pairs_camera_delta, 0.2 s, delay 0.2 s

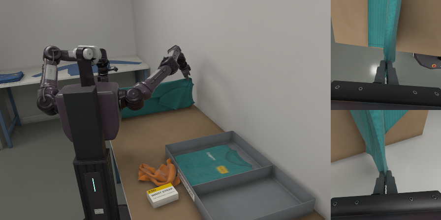R 166 -238 2006, 30 58 76, -30 -70 65, 3. L -415 -139 1846, -1 83 55, 31 53 -79, 3. Base. Camera 1645, -5 -91 -40

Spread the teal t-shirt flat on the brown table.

R: position x=+10 y=+28 z=-18 rotation rx=+0.9 ry=-1.1 rz=+1.1 grip=-3 | L: position x=+9 y=+29 z=-19 rotation rx=+0.8 ry=-0.1 rz=+0.1 grip=-3 | base forward=+0 left=+0 turn_left=+0.0
